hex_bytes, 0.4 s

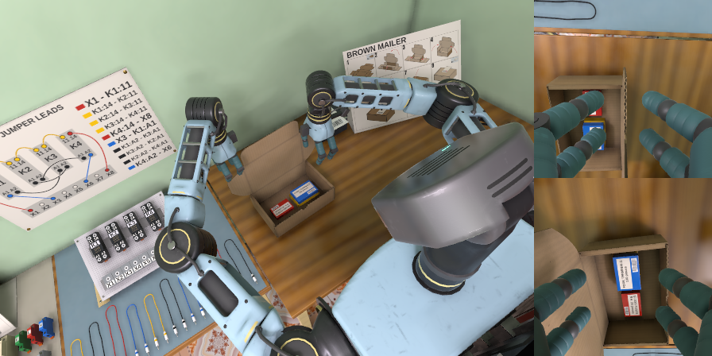R 28 681 607, -7 100 5, 43 7 -90, 59, tips 19 -38 131, 19 37 131, -19 37 131, -19 -37 131. L -225 646 540, -2 100 3, -53 -4 84, 30, tips 19 23 131, 19 -23 131, -19 -23 131, -19 23 130. Base. Camera 888, -14 79 60, 98 18 0

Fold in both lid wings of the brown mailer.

8734A07117B88476AB785800800800800800800800800800800800800803801806800800800BA7800800800800800800800800800800800800800800800
